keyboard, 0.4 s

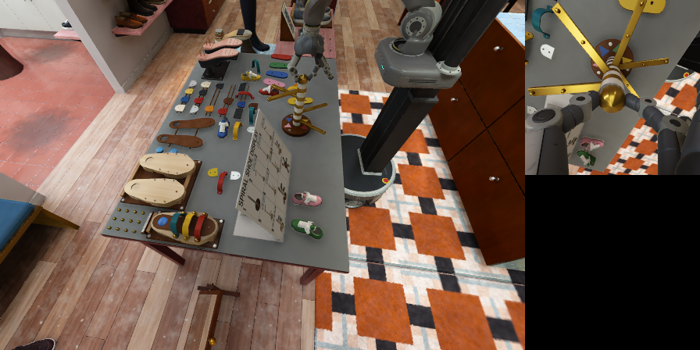R 172 563 873, 0 100 0, 98 0 20, 31, tips 0 -29 175, 30 116 164, 0 26 177, -30 111 168. Base. Camera 858, -1 84 55, 100 1 0

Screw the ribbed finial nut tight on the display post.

> f1 s1 e43 x15 index 0 -9 6 middle 0 -1 0 ring 0 -5 2
